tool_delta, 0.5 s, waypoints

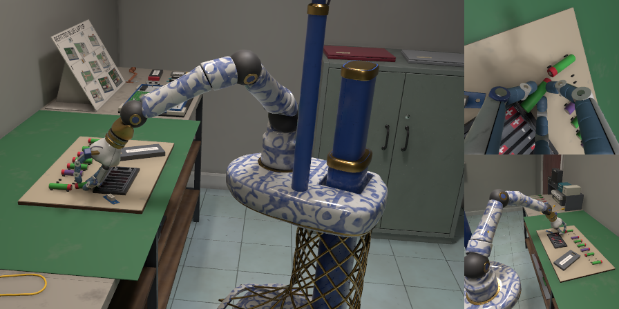R -383 679 1425, -56 83 -2, -44 -28 85, 18, tips 0 -17 147, 14 8 146, -15 10 147. Base. Camera 712, 2 37 93, 100 -5 0

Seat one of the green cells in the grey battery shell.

R511505457501504506482t500506496i495497498m507494496 B500500500
